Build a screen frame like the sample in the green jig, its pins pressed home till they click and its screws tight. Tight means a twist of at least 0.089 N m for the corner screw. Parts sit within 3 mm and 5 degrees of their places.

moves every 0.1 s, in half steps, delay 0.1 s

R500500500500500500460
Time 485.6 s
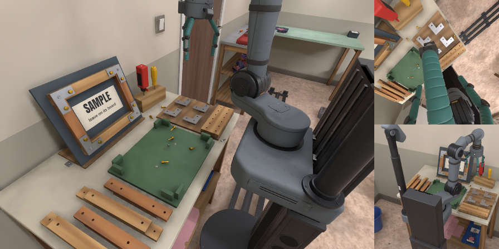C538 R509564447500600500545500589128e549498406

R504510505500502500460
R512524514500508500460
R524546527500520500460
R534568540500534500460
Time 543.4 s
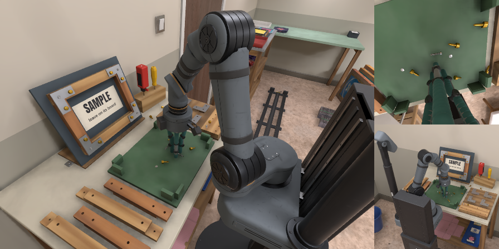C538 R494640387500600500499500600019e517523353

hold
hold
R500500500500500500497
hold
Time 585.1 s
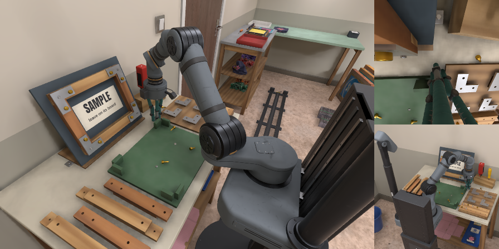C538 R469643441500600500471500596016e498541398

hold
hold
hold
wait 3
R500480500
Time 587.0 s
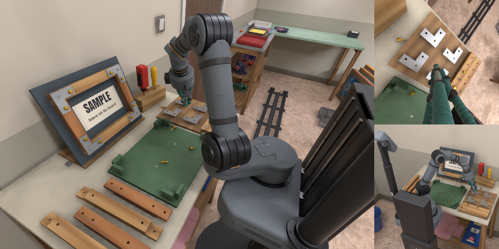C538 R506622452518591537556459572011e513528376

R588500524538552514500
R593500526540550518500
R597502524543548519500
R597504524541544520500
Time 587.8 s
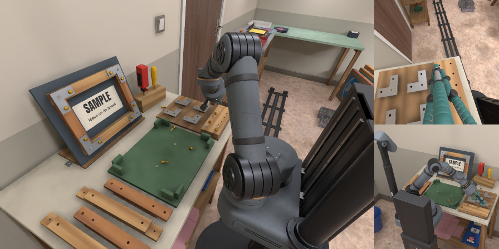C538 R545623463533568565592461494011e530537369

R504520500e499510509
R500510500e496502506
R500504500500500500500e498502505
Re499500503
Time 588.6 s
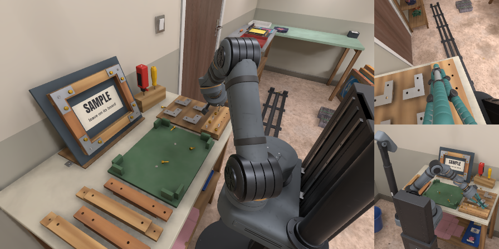C538 R548627464534566567592463489011e531539372

R501504502
R500510504
R500510504e496502510
R501508502e495498509
R499508498e496498506
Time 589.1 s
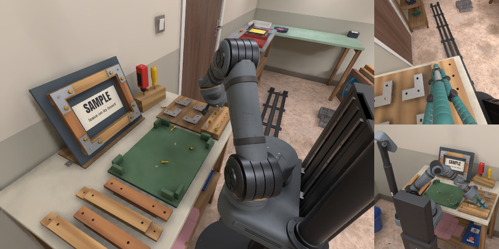C538 R548629464534566567592463489011e530540373

R498506496
R498500494
R496498491
R495498487
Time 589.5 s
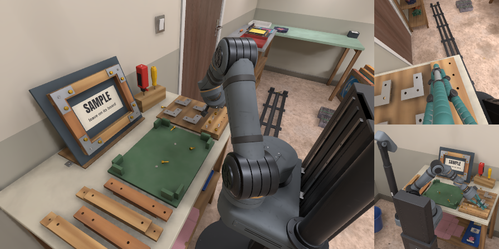C538 R548630464534566567592463490012e530540374

R495500487
R495502489
R496506491e493494503
R498508494e492496508
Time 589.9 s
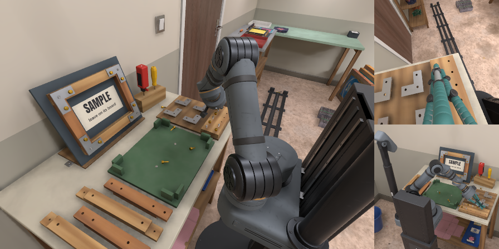C538 R547630461534566567592463490012e530539372

R499508498e496498506
R500504500
hold
hold
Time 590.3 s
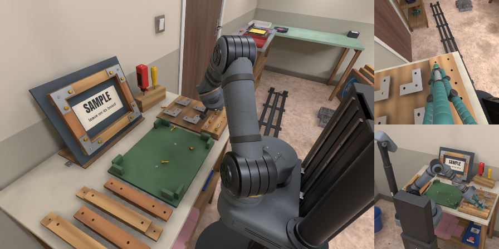C538 R546631461534566567592463490011e528538373

R500500500500500500509
hold
hold
hold
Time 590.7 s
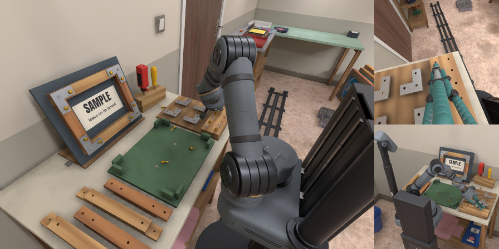C538 R546631461534566567592463490019e528538373

hold
hold
R500492500
R500474500
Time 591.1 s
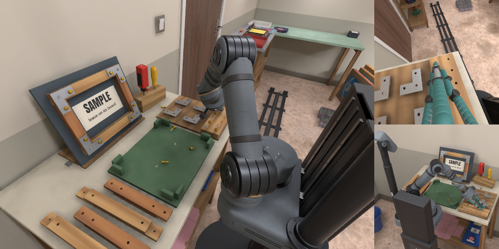C538 R546631461534566567592463490021e528538373

R501466487491496495540
R499470461477486486540
R499480442464476476540
R500488433453470470540
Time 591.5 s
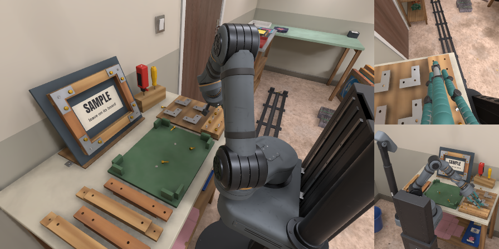C538 R546625455535571562590456501031e527531370

R499496431446464470540
R502502436443462474540
R502504438444462476540
R501504439441460479540
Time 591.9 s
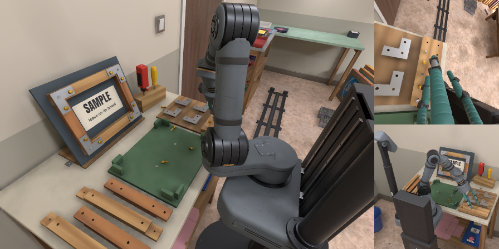C538 R547624440538583541572446543066e524522368

R501504439440458482540
R501504439440456486540
R501502435440454491539
R501502435440456492500
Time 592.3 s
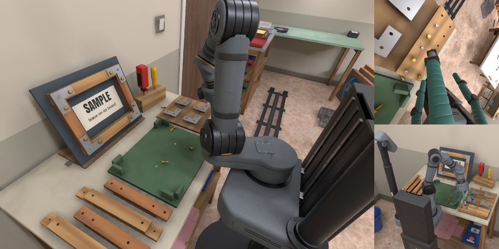C538 R547624427540590515545466583102e524520371

R499504431440456497500
R500508428439456499500
R502514432447460503500
R502522447458470504500
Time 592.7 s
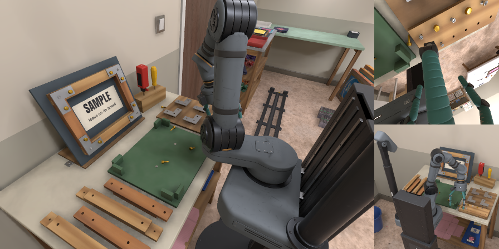C538 R547626412542590489512507599128e524520376

R501524465473482503500
R498518486487494501500
R498512496
R500506500
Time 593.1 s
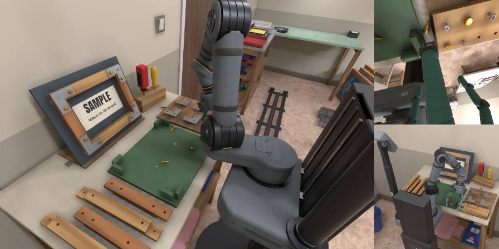C538 R547630405542588478501524597128e523521382

hold
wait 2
R500502500
hold
R500500500
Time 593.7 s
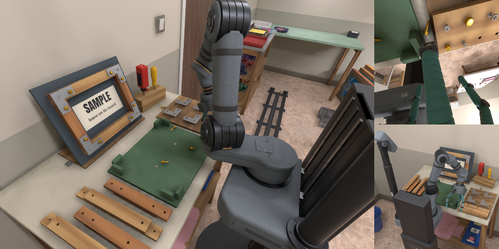C538 R547631405542588478501523597128e523522383

hold
R500504500
R500514500
R500522500
R499522498
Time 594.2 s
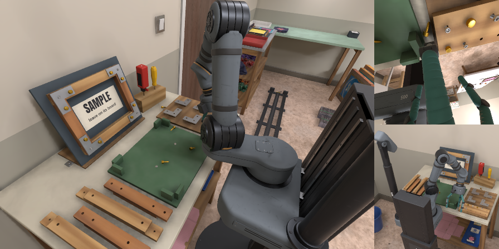C538 R547633405542588478501523597128e523522384

R499518498
R500512500
R493506505
R484502509
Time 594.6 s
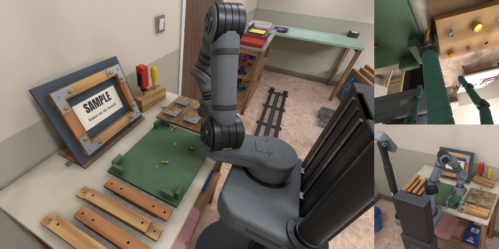C538 R546636405542588478501523597128e522524387

R475500513
R471500514
R466500517
R461500521
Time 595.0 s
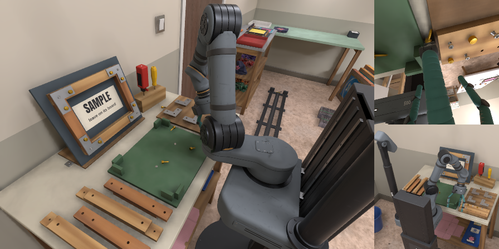C538 R541636408542588478501523597128e520525389

R455500523
R455502523
R455502523
R455502523e475518508
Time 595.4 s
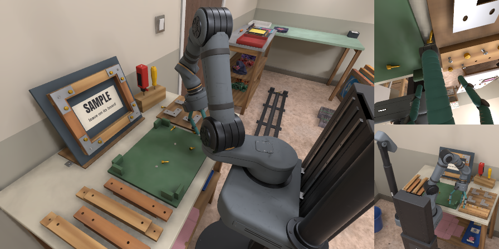C538 R531636413542588478501523597127e515527392

R454502524
R455500521
R456500525
R456502525
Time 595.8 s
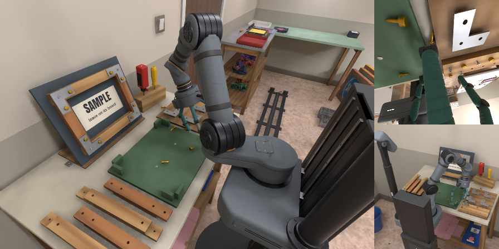C538 R521636418542588478501523597127e509531395

R455502523
R455500523
R454500524
R455502523
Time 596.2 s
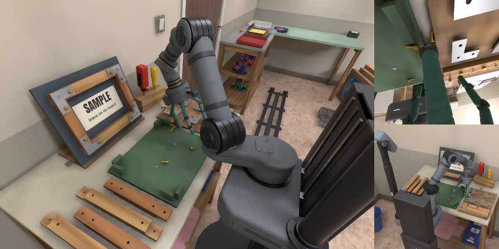C538 R511636423542588478501523597128e504535399

R457502522
R463500520
R466500518
R468500518
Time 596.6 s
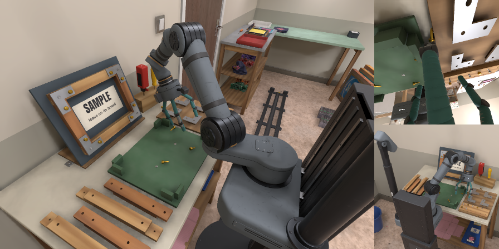C538 R502636428542588478501523597128e499539403

R468502518
R468502518
R468500516
R468500516
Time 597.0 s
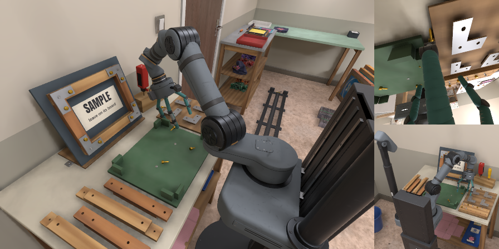C538 R494636432542588478501523597128e496543406

R469502515
R470502517
R470500517
R469500515
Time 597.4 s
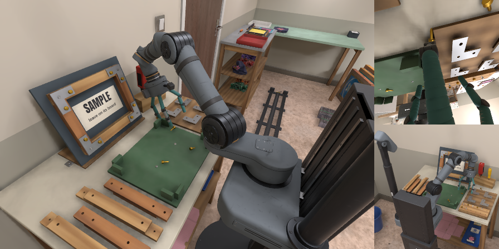C538 R487636435542588478501523597128e492547410

R472500512
R475502513
R477502512
R479502511
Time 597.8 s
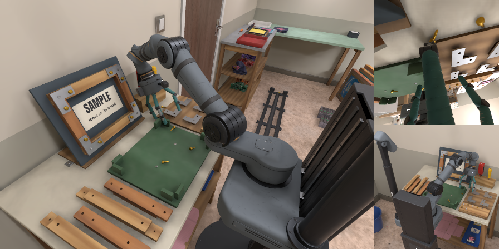C538 R481636438542588478501523597128e489552413

R483500507
R491500504
R498500501
hold
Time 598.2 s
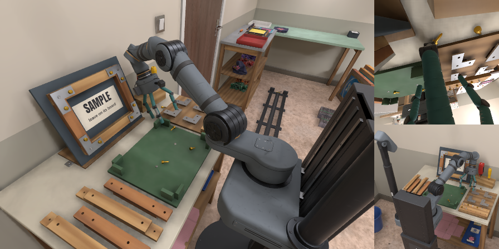C538 R478636439542588478501523597128e487556415

hold
R499502503
R497502508503498503500
R496502510504498505500
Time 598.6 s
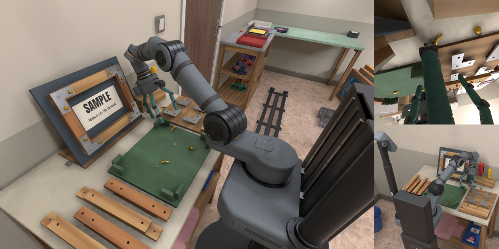C538 R478637439541589479501523597128e487556415

R497502508502500506500
R497504508
R498500505501500502460
R502492499500500500460
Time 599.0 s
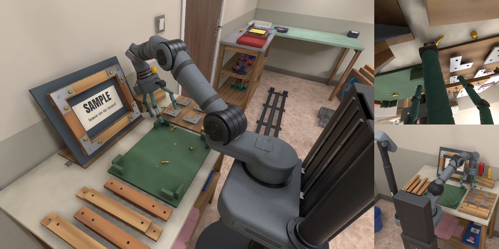C538 R477637441538590480499521598128e488555415

R506482493500500500460
R506474493501500502460
R504470494502500504460
R501470497503500507460
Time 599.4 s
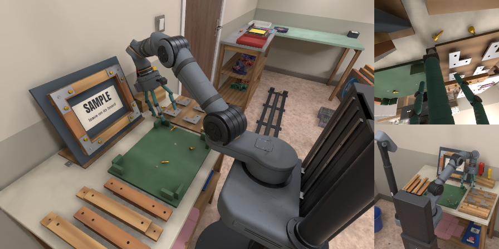C538 R478633440537591481499521598102e489552413

R496472502505500511460
R486482508508498514460
R476494515509498516460
R472504516507498517460
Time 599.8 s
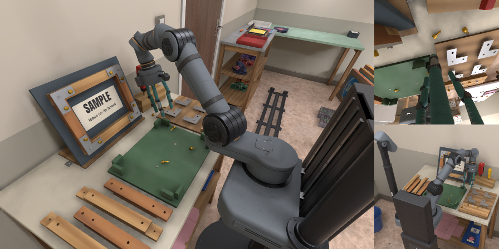C538 R476628441529595486496516599066e493545409

R473506518507498517464
R475506517507498517500
R474508515509498516500e505496485
R474508515510498518500
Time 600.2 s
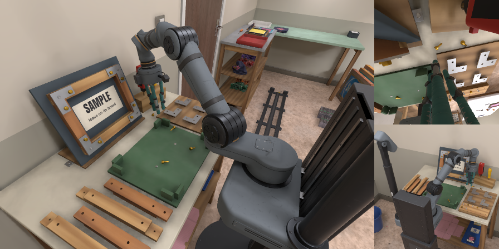C538 R471629445517598491493510599030e495543408

R474506515510498518500
R477508518509498516500
R476514516506498515500
R481520512505498511500
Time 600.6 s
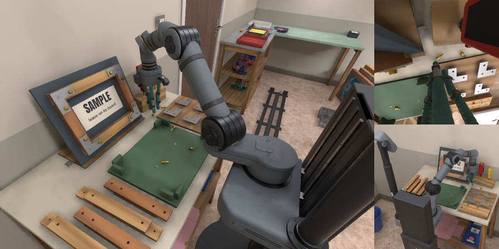C538 R465631449505600498491503600025e496542405

R488524507505500507500
R494520502
R498512501501500502500
R501506502
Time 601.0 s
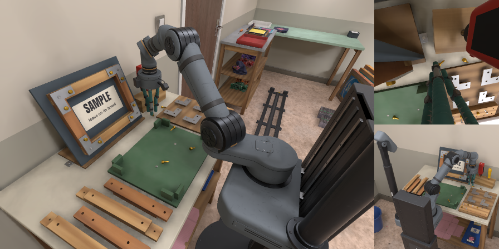C538 R462636450500600500491500600025e496543405

hold
hold
hold
hold
R501502502500510500497
